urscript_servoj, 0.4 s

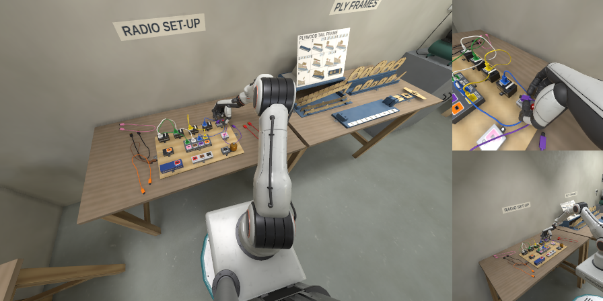R joints 16 46 81 -106 -65 129, 723 8 28, -22 41 -89, 88 47 0, 8, tips 25 46 154, 25 88 157, 9 61 105, -14 57 94, -30 55 84. Torso joints 508. Base. Camera 12 138 715, 57 -14 -81, -25 -97 0
servoj([0.2818, 0.8052, 1.4095, -1.8529, -1.1406, 2.2444])
rq_move(241)
set_thumb([0.025, 0.046, 0.154])
set_index([0.025, 0.088, 0.157])
set_middle([0.009, 0.061, 0.105])
set_ring([-0.014, 0.057, 0.094])
set_little([-0.030, 0.055, 0.084])
set_torso([0.508])
set_base([0.000, 0.000, 0.0000])

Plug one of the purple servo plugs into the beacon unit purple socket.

servoj([0.2812, 0.8084, 1.4104, -1.8521, -1.1370, 2.2401])
rq_move(253)
set_thumb([0.024, 0.050, 0.155])
set_index([0.026, 0.083, 0.157])
set_ring([-0.014, 0.056, 0.093])
set_base([0.000, 0.000, 0.0001])
